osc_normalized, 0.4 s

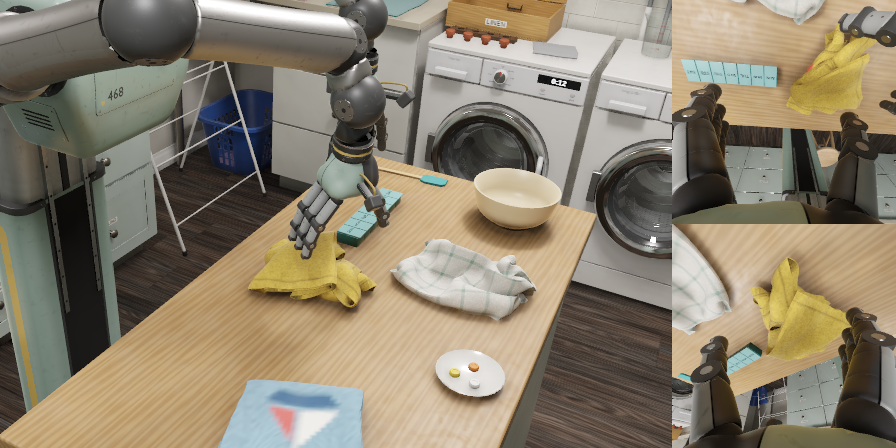R 514 19 124, -10 13 -99, -57 -82 -5, 126, tips 0 -75 145, 23 74 147, 0 74 147, -23 74 147. L 461 151 192, 0 0 -100, 0 -100 0, 126, tips 0 76 145, 23 -74 147, 0 -74 147, -23 -74 147. Base. Camera 926 -889 708, -37 79 -50, 89 45 6

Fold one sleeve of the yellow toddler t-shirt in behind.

[0.120, -0.123, 0.032, -0.146, -0.115, 0.030, -1.00, 0.000, 0.000, 0.000, 0.000, 0.000, 0.000, 0.000, 0.000, 0.000, 0.000, 0.000, 0.000, 0.000, 0.000, 0.000, 0.000, 0.000, 0.000, -1.00, 0.000, 0.000, 0.000, 0.000, 0.000, 0.000, 0.000, 0.000, 0.000, 0.000, 0.000, 0.000, 0.000, 0.000, 0.000]
